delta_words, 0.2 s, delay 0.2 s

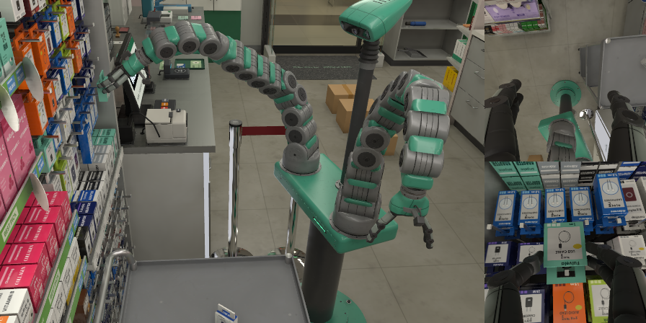R -440 611 1478, -82 56 -10, 11 0 -99, 57, tips 0 -38 145, 12 37 147, -12 36 147. L 431 792 927, 0 100 0, -100 0 4, 126, tips 0 75 145, 12 -74 147, -12 -74 147. Camera 1953, 2 52 85, 100 -3 0

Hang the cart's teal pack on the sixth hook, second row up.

R left 6 up 4 tipaway 0 close 15t500509499i500493499m500493499
